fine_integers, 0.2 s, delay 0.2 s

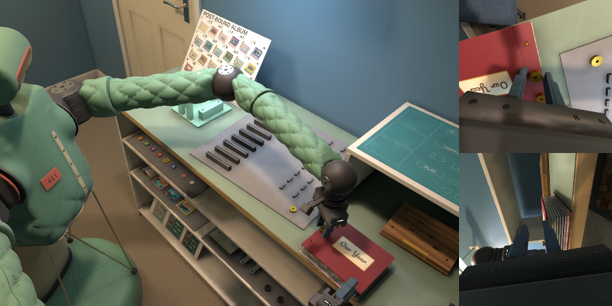R 1029 -173 880, 58 81 1, 9 -5 -99, 26. L 958 -3 877, -1 1 -100, -44 90 1, 30. Base. Camera 822 -704 1758, -14 73 -67, 98 20 1
102900,-17333,88049,-15383,4114,-5694,2600,95807,-303,87668,7012,-30572,-143,3039,0,0,0

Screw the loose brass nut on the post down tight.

102917,-17329,88029,-15383,4120,-5689,2601,95825,-286,87680,19516,-24556,-157,3039,2,0,1
